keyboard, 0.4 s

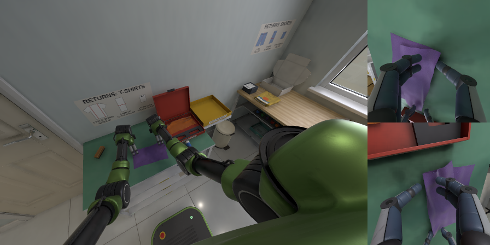R -184 806 515, 14 95 -28, 37 -31 -88, 28, tips 0 -23 145, 12 22 146, -12 22 147. L -353 806 431, 14 95 -28, -49 31 82, 28, tips 0 23 145, 12 -22 147, -12 -22 147. Base. Camera 1615, 0 75 66, 100 0 0

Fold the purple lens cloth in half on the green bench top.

R> a2 r7 w2 i2 j1 z3 L> a2 r7 w2 i2 j1 z3 thumb 0 1 0
